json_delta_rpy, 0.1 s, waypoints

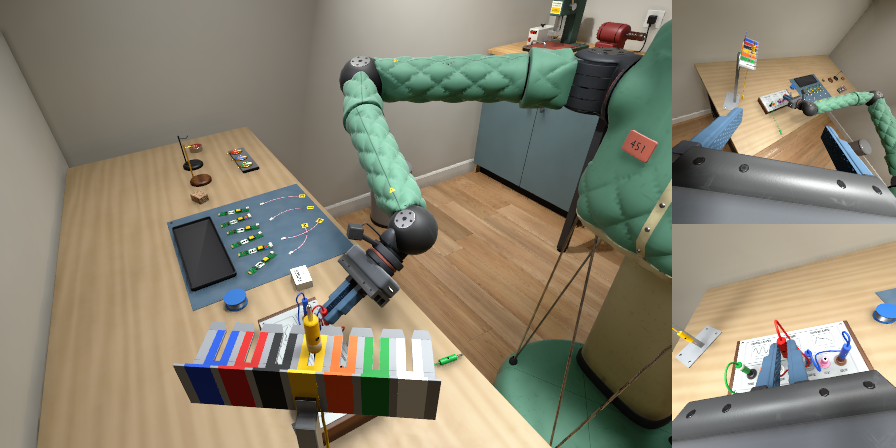R 802 -8 919, 83 18 -52, 20 -98 0, 11. L 491 374 1366, 63 -56 -54, -54 -81 22, 110. Camera 905 469 1453, -21 -79 -58, -95 30 -6

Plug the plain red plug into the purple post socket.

{"right": {"position": {"x": 5.0, "y": -1.5, "z": -20.0}, "rotation": {"roll": 0.8, "pitch": -4.2, "yaw": 0.5}, "grip": 0.00}, "left": {"position": {"x": 0.2, "y": -0.5, "z": 1.0}, "rotation": {"roll": 0.0, "pitch": -0.1, "yaw": -0.1}}}
